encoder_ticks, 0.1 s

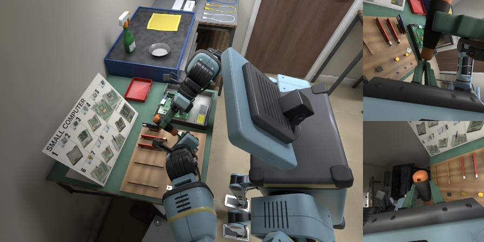R joints 126 26 -61 110 -101 78 86, 507 13 315, 49 57 -66, 15 -80 -58, 33. L joints -19 135 65 121 -42 29 26, 438 28 261, 15 -80 -58, -54 -55 63, 7. Torso joints 381. Base. Camera 365 416 911, 11 -57 -81, -98 -20 0
3479,2343,1352,3294,893,2939,3030,33,1830,3583,2789,3429,1571,2376,2343,7,381,0,0,2048

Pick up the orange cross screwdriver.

3479,2343,1353,3294,894,2939,3030,0,1830,3583,2789,3429,1571,2376,2343,0,381,0,0,2048
